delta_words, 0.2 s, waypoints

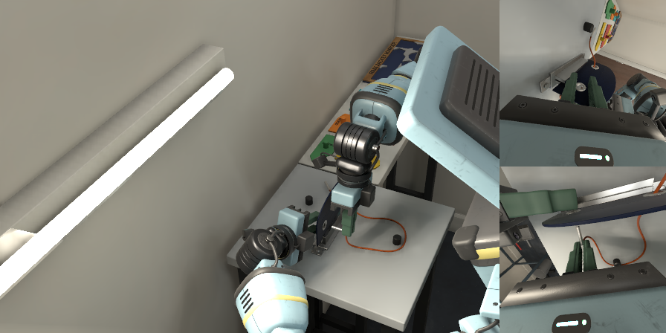R 132 904 892, -8 99 -14, 49 16 86, 5. L 64 910 923, 57 37 73, 20 -93 32, 22. Base. Camera 969, -5 63 78, 100 9 0

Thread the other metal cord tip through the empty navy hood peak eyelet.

R left 13 away 6 close 4 L down 1 near 1 tipaway 0 B500500500
